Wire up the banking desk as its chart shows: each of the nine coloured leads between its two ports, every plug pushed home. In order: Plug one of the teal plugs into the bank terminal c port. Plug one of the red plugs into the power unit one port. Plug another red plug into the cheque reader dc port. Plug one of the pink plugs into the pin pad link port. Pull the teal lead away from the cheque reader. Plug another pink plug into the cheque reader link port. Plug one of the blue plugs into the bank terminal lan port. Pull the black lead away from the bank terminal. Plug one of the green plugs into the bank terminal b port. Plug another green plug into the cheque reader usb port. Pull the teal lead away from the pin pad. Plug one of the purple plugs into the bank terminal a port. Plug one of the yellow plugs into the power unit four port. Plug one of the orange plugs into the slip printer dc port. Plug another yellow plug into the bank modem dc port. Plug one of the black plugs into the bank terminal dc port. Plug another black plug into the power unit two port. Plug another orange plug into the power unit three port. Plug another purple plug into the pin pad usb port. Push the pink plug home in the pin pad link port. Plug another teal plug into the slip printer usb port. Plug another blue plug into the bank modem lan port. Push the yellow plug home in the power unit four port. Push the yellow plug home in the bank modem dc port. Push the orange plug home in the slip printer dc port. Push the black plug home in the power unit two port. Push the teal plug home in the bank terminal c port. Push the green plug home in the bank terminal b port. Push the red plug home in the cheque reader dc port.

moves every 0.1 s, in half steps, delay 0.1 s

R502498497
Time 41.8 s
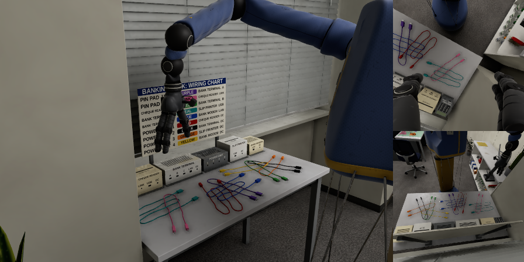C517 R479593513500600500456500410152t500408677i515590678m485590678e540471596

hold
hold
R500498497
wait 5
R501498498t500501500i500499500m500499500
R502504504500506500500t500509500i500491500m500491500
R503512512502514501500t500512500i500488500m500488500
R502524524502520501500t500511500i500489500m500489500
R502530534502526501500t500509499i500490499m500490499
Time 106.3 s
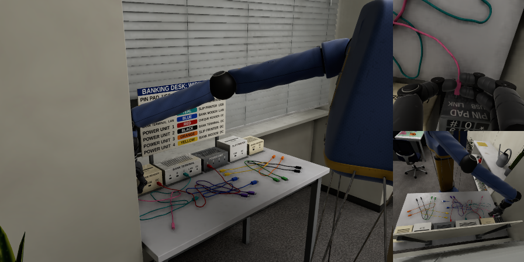C517 R423677561496600504428500430003t500486658i515510659m485513661e528552574

R496496505
hold
hold
hold
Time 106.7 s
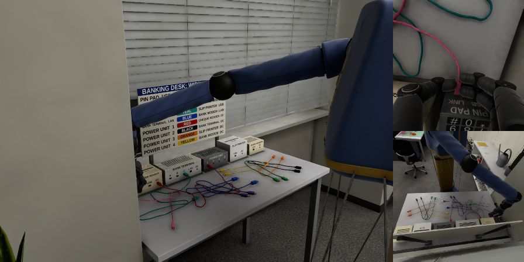C517 R422677562496600504428500431003t500486658i515510659m485513661e527553572

R503496500
hold
Rt500509494i500493496m500491495
Rt500500499i500502499m500500498
Rt500494501i500508500m500506499
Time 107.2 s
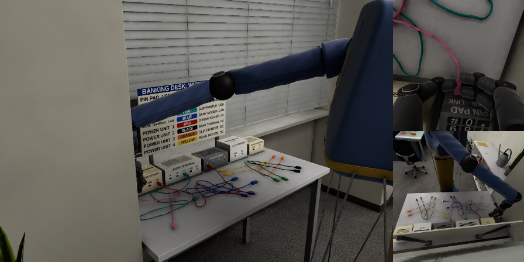C517 R422677562496600504428500430003t500486658i515510660m485513661e527553573

Rt500493501i500510500m500507499
Rt500493501i500509501m500507500
R504498495t500497500i500504501m500503500
hold
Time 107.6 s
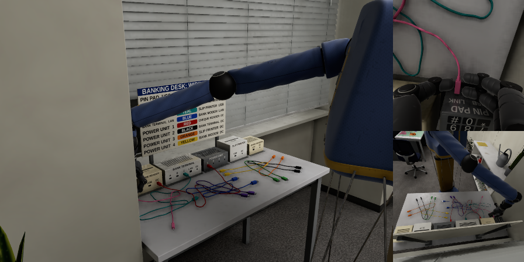C517 R422677562496600504428500431017t500479659i515519660m485519660e527552573

Rt500501500m500499500
Ri500499500
hold
R503498500502502501500
R502502501503502502500
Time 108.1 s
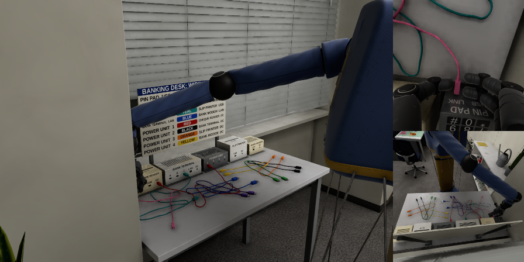C517 R422677562496600504428500431018t500479659i515520660m485520660e527553572

R502504501505502504500
R503502500503502502500
R501498498502502501500
hold
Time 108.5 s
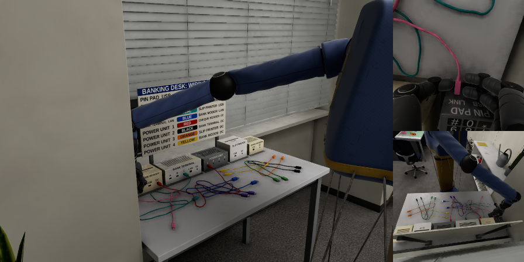C517 R422678563494600506427500432018t500479659i515520660m485519660e528553573

R504498498
Rt500504500i500496500m500496500
Rt500505500i500495500m500495500
Ri500495500
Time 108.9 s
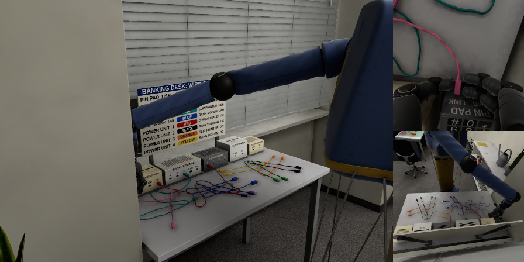C517 R422678563494600507427500432014t500481659i515518660m485518660e528553573

Rt500504500i500495500m500495500
R502496497t500499500i500495500m500495500
Ri500495500m500501500
Ri500498500m500501500
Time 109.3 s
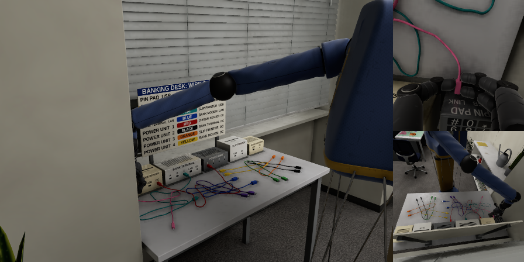C517 R422678563494600506427500432008t500483659i515512660m485514661e528553573

Rt500507497i500497498m500496498
Rt500513493i500494495m500490495
Rt500516491i500489493m500487493
Rm500487493
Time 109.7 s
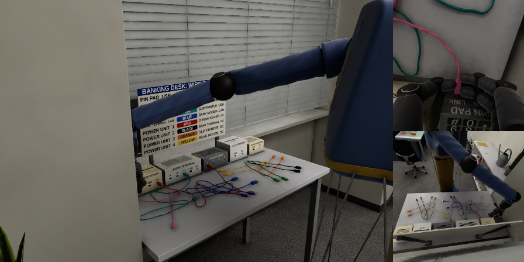C517 R422678563494600507427500432005t500485658i515511659m485514660e528553573

hold
hold
R500496500500502500500
R496496505t500514492
R493496510502504501500
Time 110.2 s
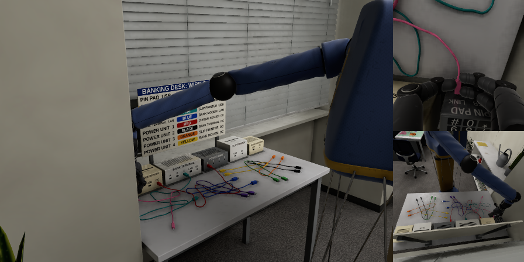C517 R421678563494600506426500432004t500485658i515510659m485513660e527553573

R490496513502506501500
R491498516
R491498516500502500500
hold
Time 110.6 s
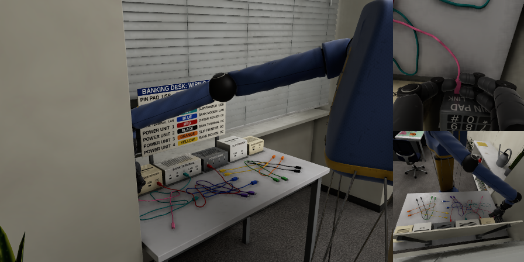C517 R420678564494600507424500434004t500485658i515510659m485512660e527554568

hold
hold
R498498509t500513492i500491495m500490495
R499496504t500506496i500498498m500497498
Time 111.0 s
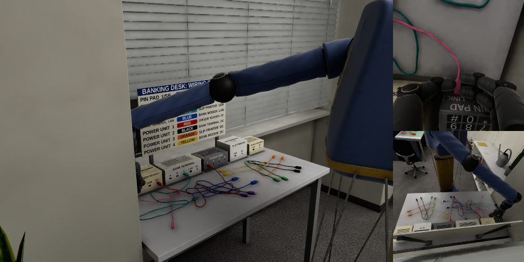C517 R420678564494600507425500434004t500484658i515510659m485512659e526554567

R500496503t500497499i500507500m500505500
R503496500t500494500i500510501m500508500
Ri500511502m500509501
Rt500495501i500506502m500510502
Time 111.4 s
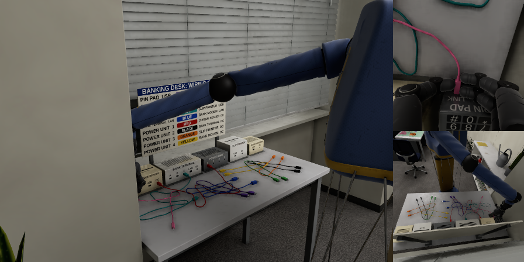C517 R420678564494600507424500434010t500481658i515515659m485513659e527554569

R503486500500502500500t500498501i500502501m500509503
R505478496t500500501m500509502
R517470488500500500500t500501500m500506502
R528464476500494500500t500498500i500502500m500506501e503478540
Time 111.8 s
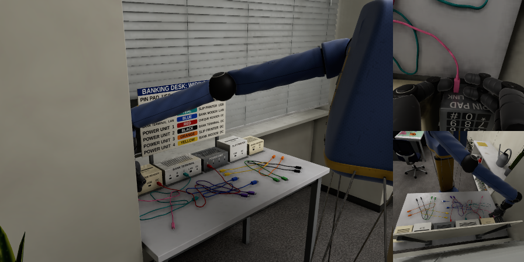C517 R420676563494600507424500435021t500477659i515521660m485522660e527553572

R539470472500478500500m500501500e507476550
R546480469500462500500m500498499e512480554
R552490471498448499500t500499500e517482558
R554492471500438497500
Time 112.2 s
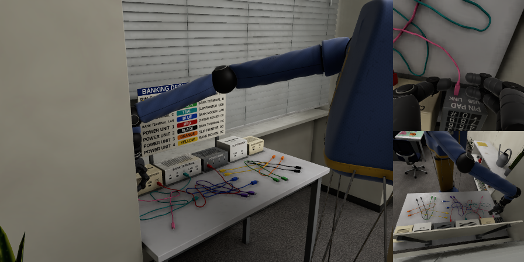C517 R427671558492599507435500424025t500476659i515522660m485526661e530547586

R557496470500436500500
R556496472500436500500
R556500472498434499500
R554502471498436499500
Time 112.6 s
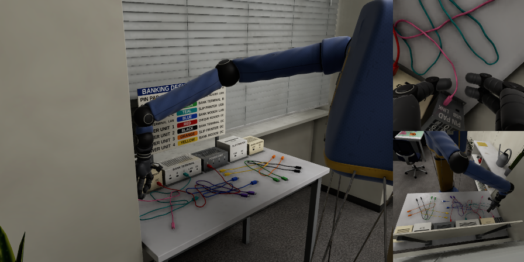C517 R438670552490599503476501403025t500475659i515523660m485524660e535542599

R550502473498442499500e511480526
R544502475498448499500
R537502480500458500500
R529502484500468500500
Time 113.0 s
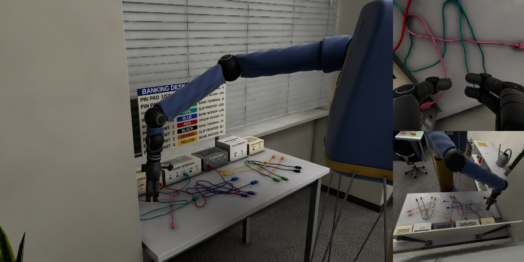C517 R449671547489599498520500402025t500475659i515523660m485524660e538537605

R518500489498478499500
R512500491498486499500
hold
R504498498501498498500
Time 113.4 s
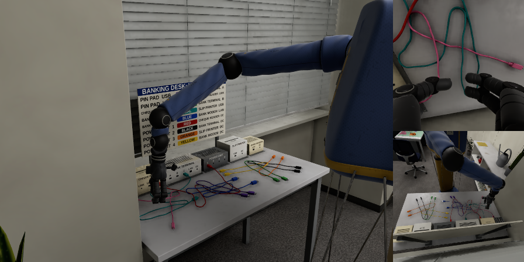C517 R453672545490599496538500407025t500475659i515523660m485524660e539535608

hold
R501498498500500500500
hold
hold
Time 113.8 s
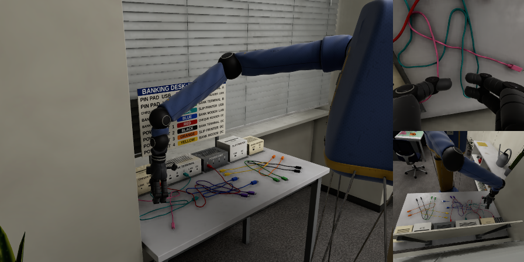C517 R454672545490599496538500408025t500475659i515523660m485524660e538535607

hold
hold
R500498497
hold
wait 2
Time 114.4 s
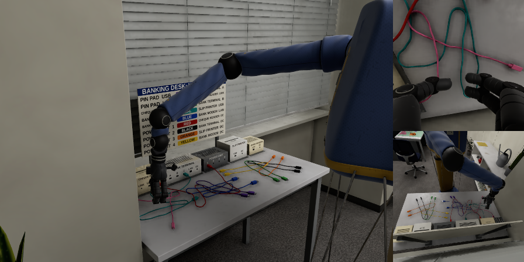C517 R453672545490599496538500408025t500475659i515523660m485524660e538535607

R505504496t500501500i500499500
R508512496501502498500t500503499i500498499m500498499
R514522498504504495500t500501500i500499500m500499500
R516530499502506494500t500502499i500498499m500498499
R515534496502506494500t500502500i500498500m500497500
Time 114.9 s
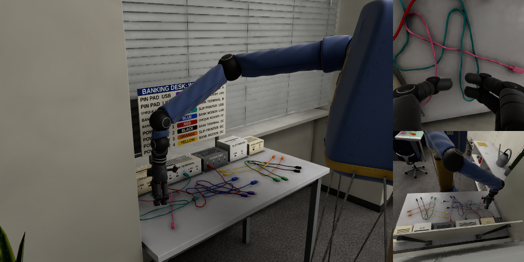C517 R455675545492600497537500407022t500477658i515521660m485523660e538537606

R513532500t500501500i500499500m500499500
R508526499t500502499i500498499m500498499e494516485
R503520500t500499500i500499500m500500501
R500512497t500501499i500498499m500498499
